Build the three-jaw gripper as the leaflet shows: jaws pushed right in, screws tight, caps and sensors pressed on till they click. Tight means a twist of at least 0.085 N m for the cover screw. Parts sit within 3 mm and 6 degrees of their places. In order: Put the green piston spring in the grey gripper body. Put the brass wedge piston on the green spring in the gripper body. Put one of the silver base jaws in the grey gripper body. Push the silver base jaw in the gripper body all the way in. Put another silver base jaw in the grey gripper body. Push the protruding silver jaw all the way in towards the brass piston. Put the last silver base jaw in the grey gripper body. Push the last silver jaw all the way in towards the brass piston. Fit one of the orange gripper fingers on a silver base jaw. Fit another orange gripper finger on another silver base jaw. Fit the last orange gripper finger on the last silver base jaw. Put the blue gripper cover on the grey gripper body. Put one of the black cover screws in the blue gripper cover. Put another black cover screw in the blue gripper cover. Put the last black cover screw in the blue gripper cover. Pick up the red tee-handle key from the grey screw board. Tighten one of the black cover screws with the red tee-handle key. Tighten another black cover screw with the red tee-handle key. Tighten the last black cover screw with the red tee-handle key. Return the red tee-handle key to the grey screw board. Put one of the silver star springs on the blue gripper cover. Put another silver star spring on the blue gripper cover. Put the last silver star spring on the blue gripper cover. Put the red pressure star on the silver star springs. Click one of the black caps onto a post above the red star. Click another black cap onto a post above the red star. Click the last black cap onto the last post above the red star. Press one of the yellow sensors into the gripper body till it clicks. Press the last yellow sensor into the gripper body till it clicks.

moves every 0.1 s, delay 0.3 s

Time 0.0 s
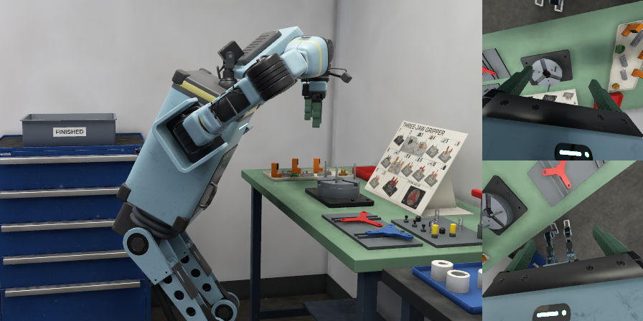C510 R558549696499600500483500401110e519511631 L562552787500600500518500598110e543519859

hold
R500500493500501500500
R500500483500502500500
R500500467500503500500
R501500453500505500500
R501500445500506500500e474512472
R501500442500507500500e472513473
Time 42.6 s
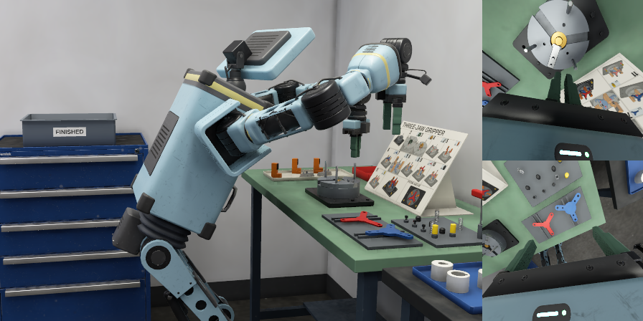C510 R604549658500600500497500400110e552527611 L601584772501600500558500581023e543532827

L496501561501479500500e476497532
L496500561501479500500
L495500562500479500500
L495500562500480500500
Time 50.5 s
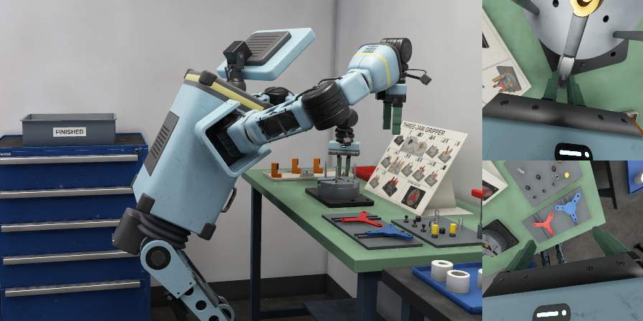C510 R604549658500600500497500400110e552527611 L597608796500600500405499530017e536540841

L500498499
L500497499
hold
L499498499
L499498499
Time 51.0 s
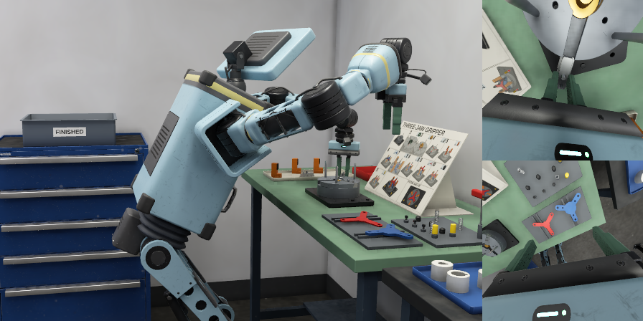C510 R604549658500600500497500400110e552527611 L597607796500600501405499530017e536540841

L499497499
hold
L500498499
L500498499
hold
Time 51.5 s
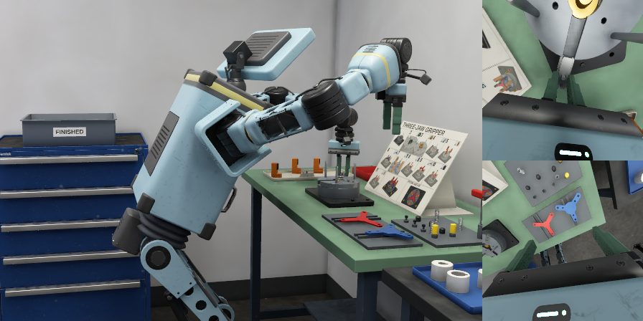C510 R604549658500600500497500400110e552527611 L597607796500600501405499530017e536539841

L499499498
L499500498
L499501498
L500501498
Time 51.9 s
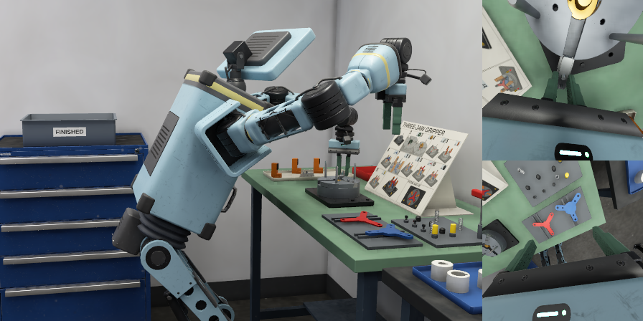C510 R604549658500600500497500400110e552527611 L597606796499600500405499531017e536539841

L500500499
hold
hold
L498500494
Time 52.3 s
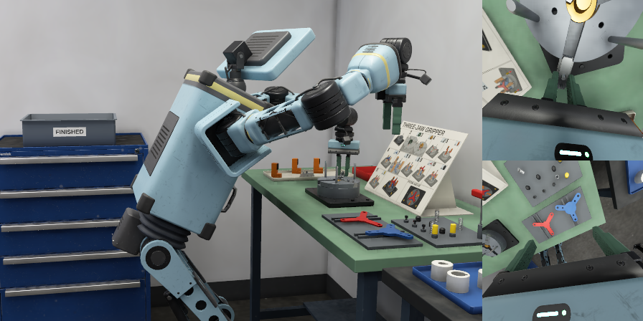C510 R604549658500600500497500400110e552527611 L597606795500600500405500531017e536539841

L496500489
L496501487
L497501489
L498501493
hold
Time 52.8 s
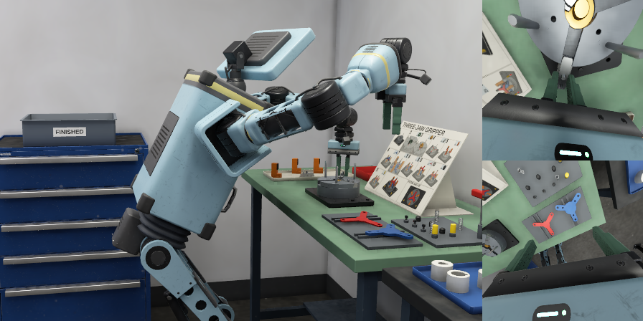C510 R604549658500600500497500400110e552527611 L596606792500600500405500531017e537539840

hold
L500501500500500500512
hold
hold
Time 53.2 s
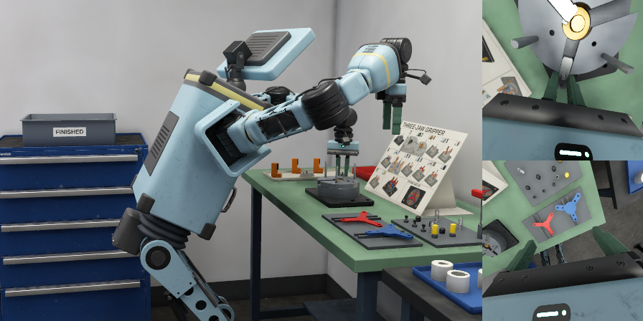C510 R604549658500600500497500400110e552527611 L595606789500600500405500530017e538539839

hold
L500500502
L503500511
L506500520
L506500522
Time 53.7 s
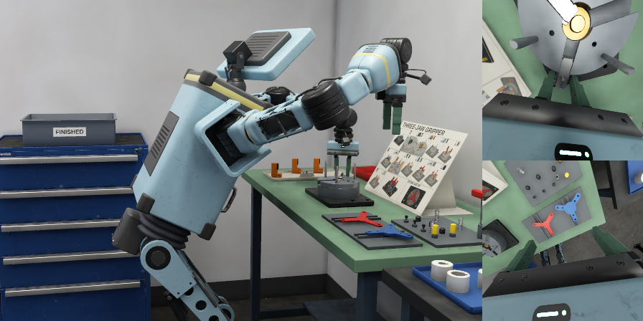C510 R604549658500600500497500400110e552527611 L595607789500600500405500530029e538539840

L505499517
L503499509
hold
hold
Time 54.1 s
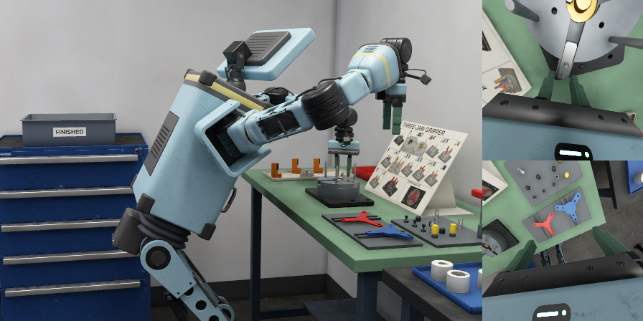C510 R604549658500600500497500400110e552527611 L597607796500600500405500530029e536540842

L500500500500500500470
hold
hold
hold
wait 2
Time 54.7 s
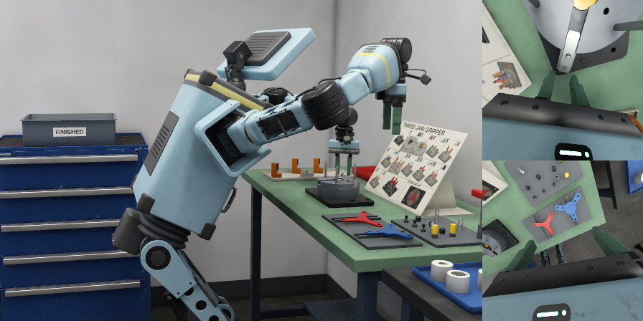C510 R604549658500600500497500400110e552527611 L598607798500600500405500531029e536540843

hold
hold
L500500499
L498500493e502494496
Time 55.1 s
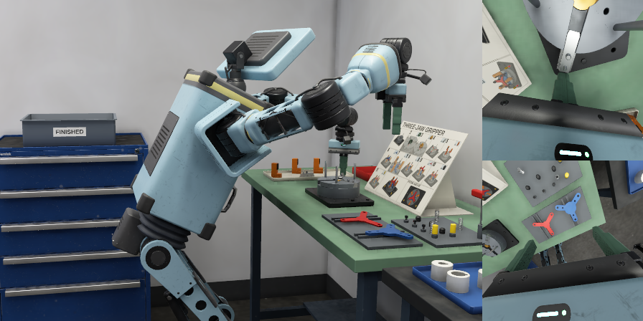C510 R604549658500600500497500400110e552527611 L598607798500600500405500531000e536540843

L496500485e503494494
L494500482
L494500482
L495501486
L497500490
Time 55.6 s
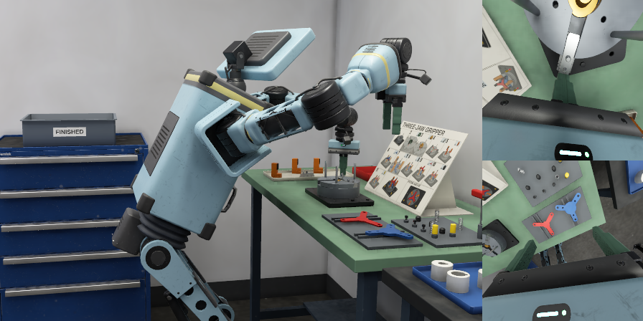C510 R604549658500600500497500400110e552527611 L597607795500600500405500530000e536539841

L499500494
hold
hold
hold
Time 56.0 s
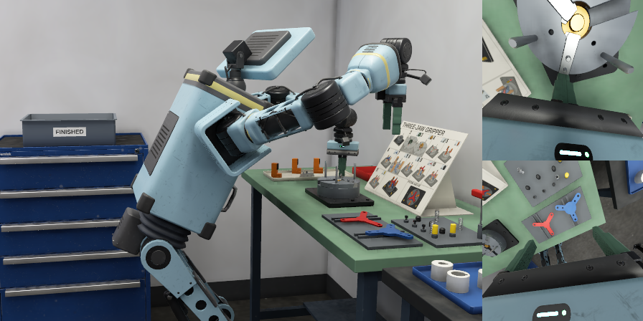C510 R604549658500600500497500400110e551527611 L595607789500600500405500530000e538539839

L499488499
L499474499
L499459500500502500500
L499454505500506500500
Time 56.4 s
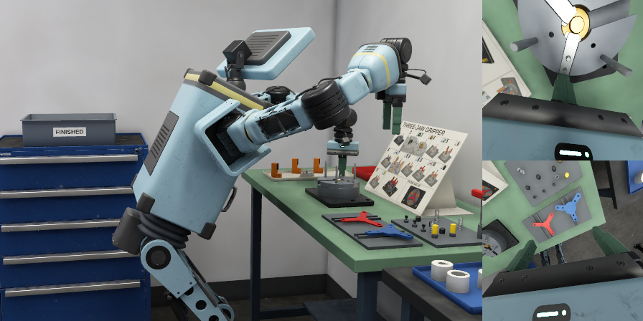C510 R604549658500600500497500400110e551527611 L595605789499600500405499530000e538538839

L496461514500518500500e489484508
L493473523500531501532e486488513
L490485531500542501500
L489493535499549500500
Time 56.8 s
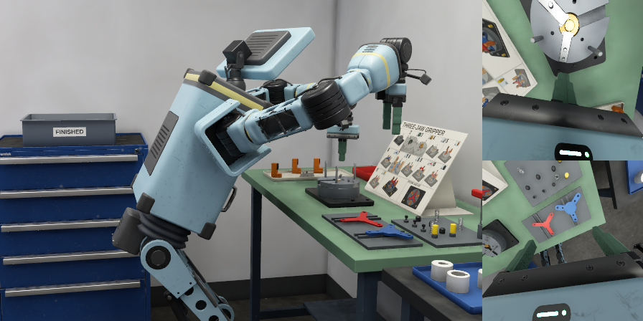C510 R604549658500600500497500400110e552527611 L594588791500600500410500543000e535531841

L488500537500552500500
L488501537500552500500e481508522
L488500536500551501500e480506520
L489500535500551501500e479506519
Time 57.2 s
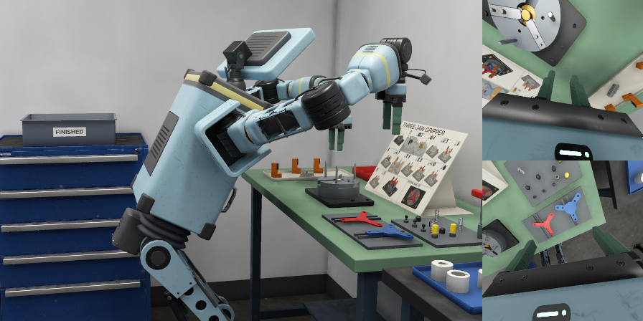C510 R604549658500600500497500400110e552527611 L589584806500600500458500591032e527532851

L489500534500550500500e479507518
L489500535500550500500e480506516
L488501535500550501500e480507515
L489500535500550500500e480507514
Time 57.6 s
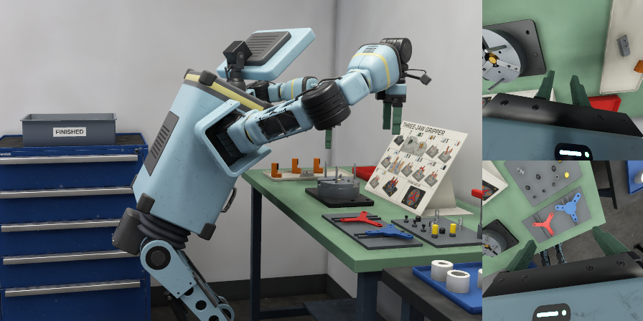C510 R604548658500600500497500400110e551527611 L585583821500600500532500595032e517535859

L489500535500550500500e480507513
L489501535501549500500e481505511
L490499534500548500500
L489500533500548500500
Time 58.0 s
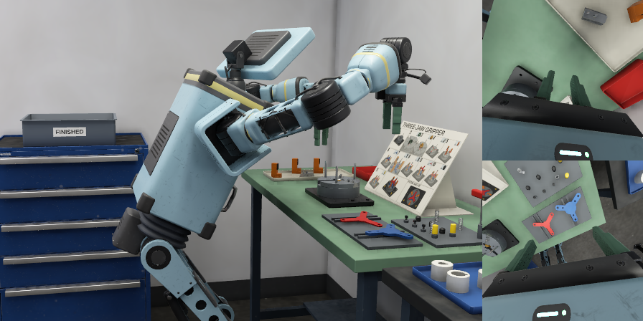C510 R604549658500600500497500400110e551527611 L580584834500600499583500556032e511537864

L489500533500548500500
L489502534500548500500
L489505533500548500500e485505507
L491514529500542500500e486505506
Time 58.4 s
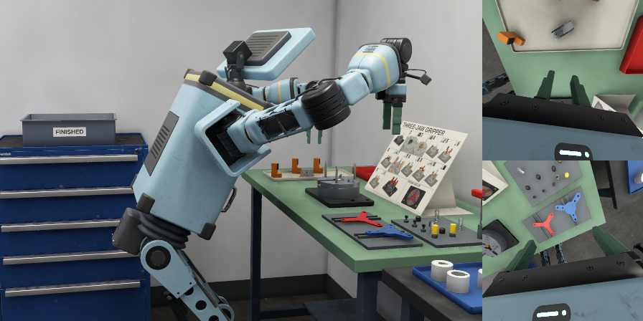C510 R604549658500600500497500400110e552527611 L575584851500600500598500478032e501541869

L493525522500532500500e488508505
L496534513500519500500
L499539506501508500500
L499535502
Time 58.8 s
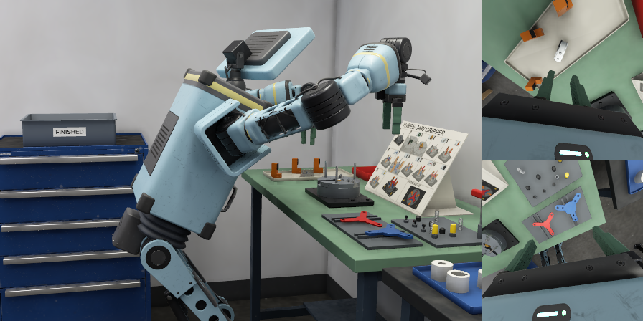C510 R604549658500600500497500400110e551527611 L572588862500600499571500429032e496543872

L499524500500501500500
L500513499
L500506500
L500502500
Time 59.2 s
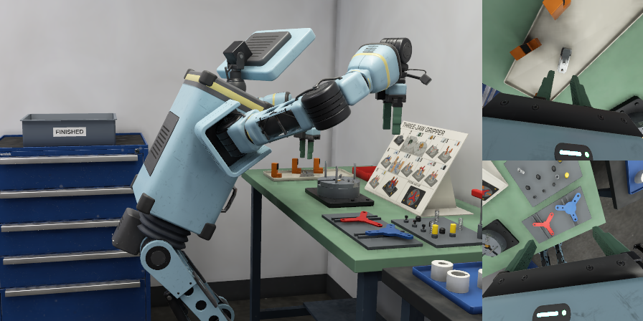C510 R604549658500600500497500400110e552527611 L571604865499600500562500421032e494549873

hold
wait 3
L501510500500499499500
L501520499501498499500
L500525499
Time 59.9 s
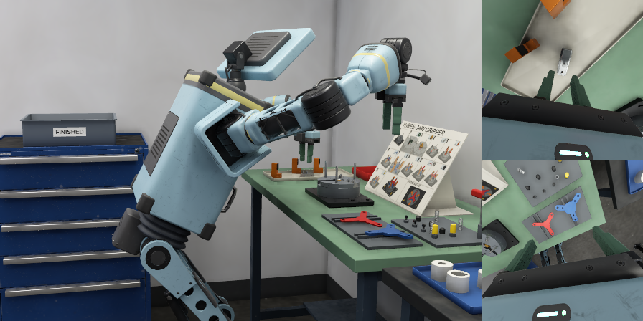C510 R604549658500600500497500400110e552527611 L571605865499600500561500421032e494550873

L501525499
L501521500500499499500e500503500
L500515500
L500507500500500500500
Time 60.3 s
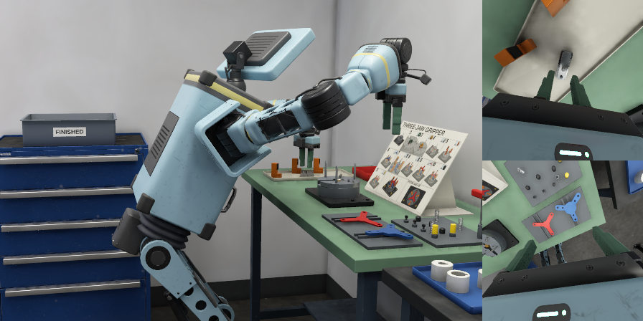C510 R604549658500600500497500400110e552527611 L571612865500600501563501422032e494552873

L499503500
hold
L500500500500500500477
hold
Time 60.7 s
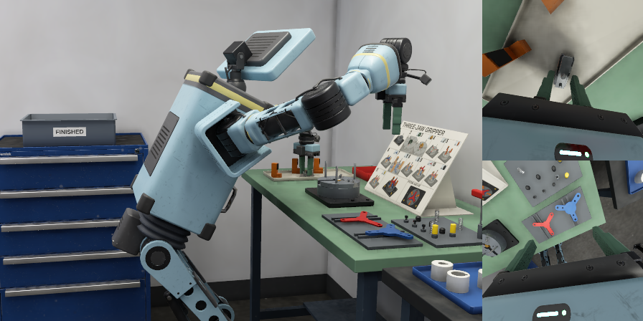C510 R604549658500600500497500400110e552527611 L571619864501600501563500422032e495553873

hold
hold
hold
hold
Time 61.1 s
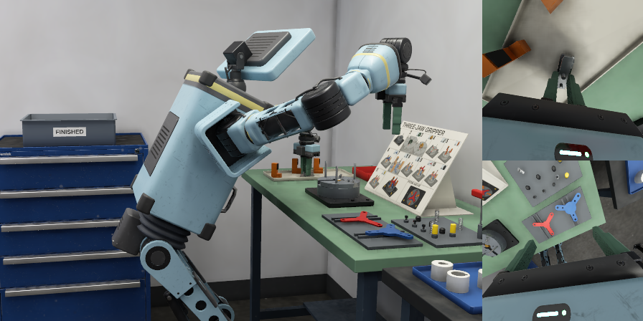C510 R604549658500600500497500400110e552527611 L571619865500600501563500422017e495553873

L500488500
L500475500
L500458500
L500447500
L500441498e500480499
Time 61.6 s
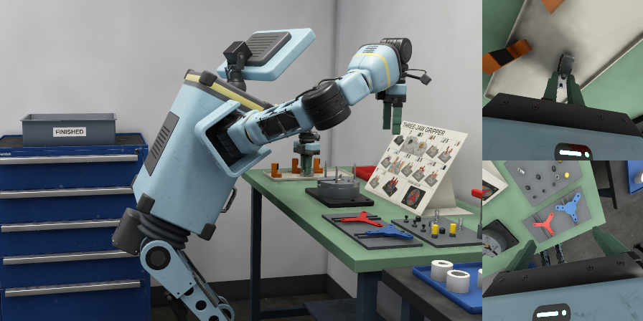C510 R604549658500600500497500400110e552527611 L571616865501600501563500422017e495553873

L500443494e503479497
L498453483500502500500
L497466469500504500500
L494483454500506501500
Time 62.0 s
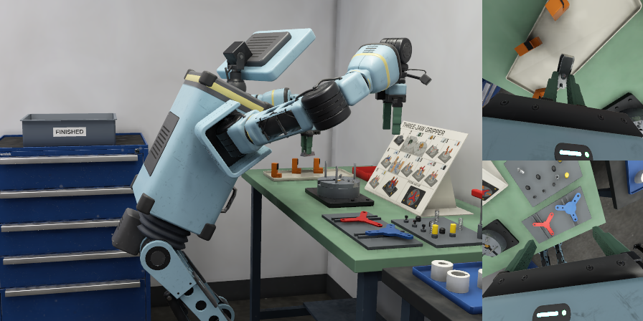C510 R604549658500600500497500400110e552527611 L571593864501600501563500422017e494547873

L494494444500508501500
L493500440500508500500e513493494
L493500439499508500500
L493499438499508500500
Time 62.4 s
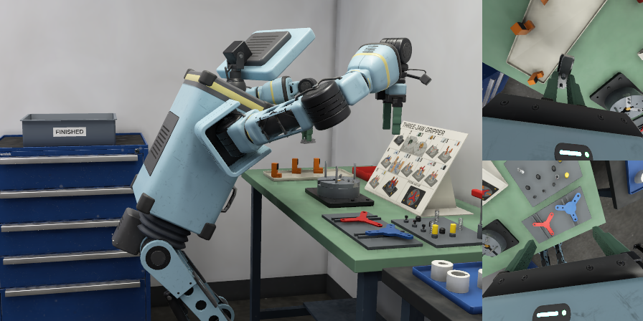C510 R604549658500600500497500400110e552527611 L569581849500600501558501418017e496541871

L493500438499508500500
L493500438499508500500e529491483
L493500439499508501500e530489481
L493500439499508501500e533490477
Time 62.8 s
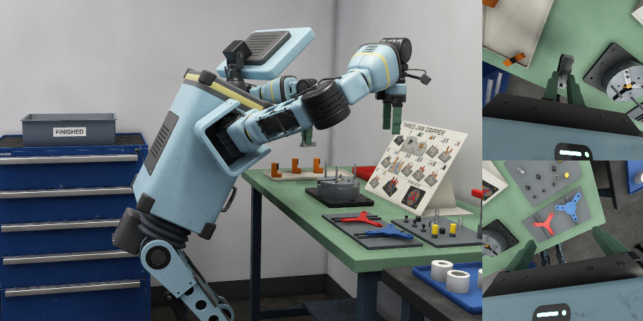C510 R604549658500600500497500400110e552527611 L566581822501600501547500412017e503539868

L494500440499508500500e534490473
L493500439500508500500
L493500440500508500500
L493504442499508500500
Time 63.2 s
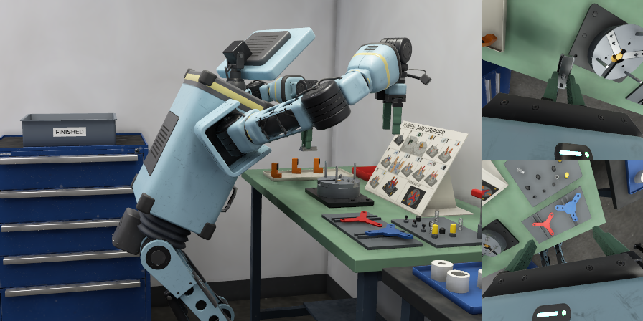C510 R604549658500600500497500400110e552527611 L562581792500600500535500406017e520534857

L494511448499507500500e529499465
L496526463499505500500e522508474
L498540479e515516486
L499545492
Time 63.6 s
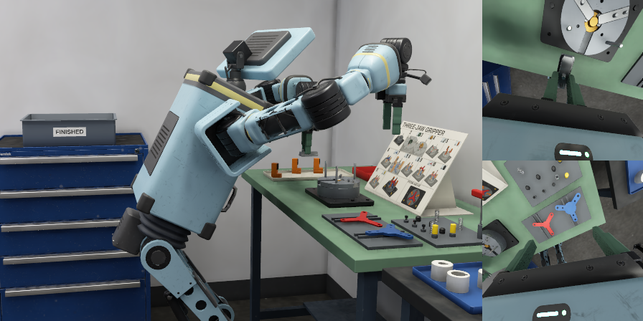C510 R604549658500600500497500400110e552527611 L559584768500600500524500403017e535532841

L500541499
L500530500
L500518500
L500508500
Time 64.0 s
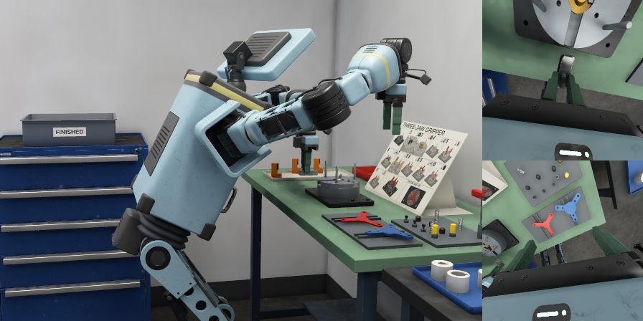C510 R604549658500600500497500400110e552527611 L558601762499600499522499402017e539541837

L500503501
L500501501
hold
hold
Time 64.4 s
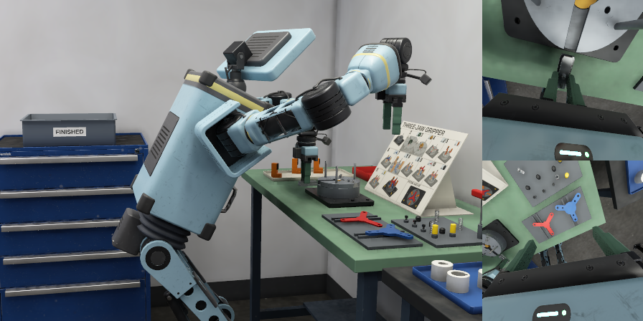C510 R604549658500600500497500400110e552527611 L558607762500600499522499402017e540544837

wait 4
L504500500501501499500
L507500501
L506500501501500499500
L504500501
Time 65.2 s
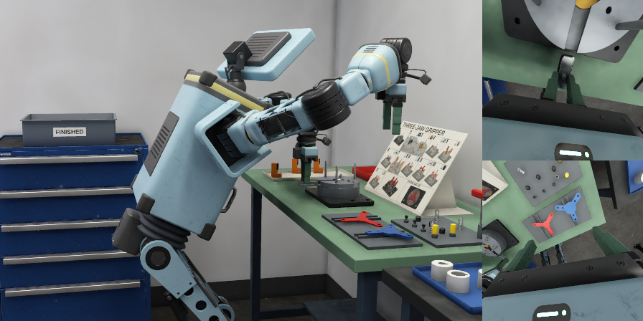C510 R604549658500600500497500400110e552527611 L559607762500600500521500402017e540544837

hold
L501499500
L501498500
hold
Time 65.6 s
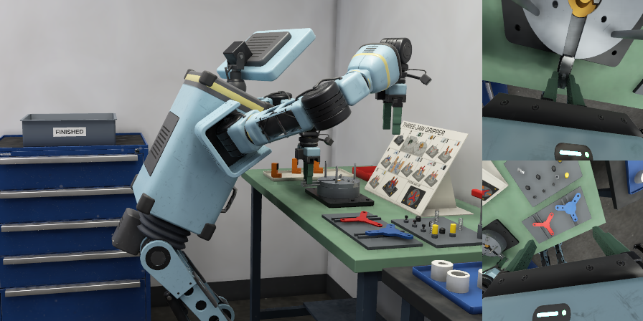C510 R604549658500600500497500400110e552527611 L560607763501600501521500402017e540544837

L501497500
hold
L501498500
L500498500
hold
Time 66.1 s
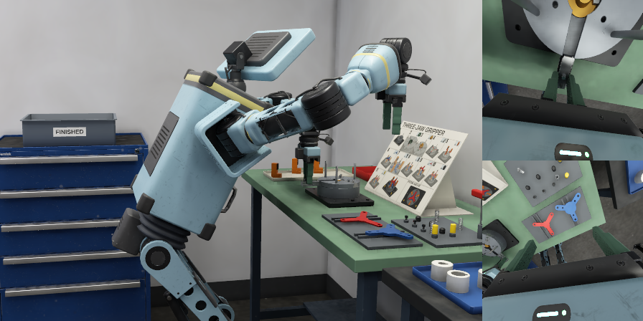C510 R604549658500600500497500400110e552527611 L560607763500600501521500402017e540544837

L500497500
hold
L500496500
hold
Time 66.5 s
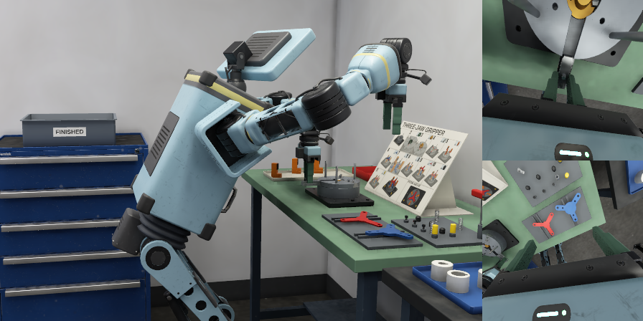C510 R604549658500600500497500400110e552527611 L561606763501600500521500402017e540544837

L501498500
L502499501
L503500501
hold
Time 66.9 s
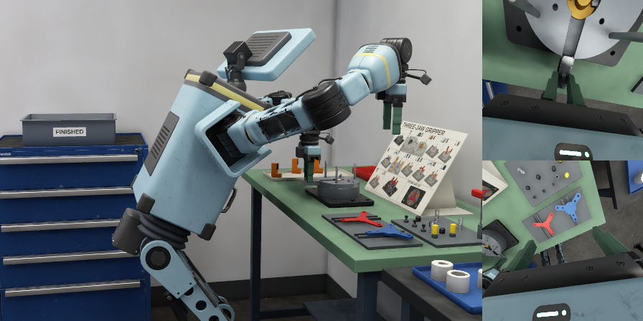C510 R604549658500600500497500400110e552527611 L561606763500600500521500402017e540543837

hold
hold
L506500501
L512500503e500497499
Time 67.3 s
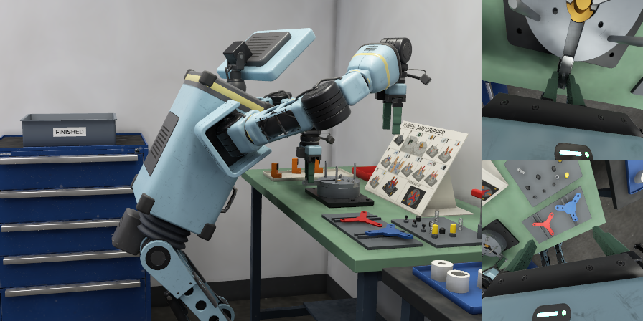C510 R604549658500600500497500400110e552527611 L562606763501600501521500402017e540543837

L514500503
L511500502
L506500502
hold
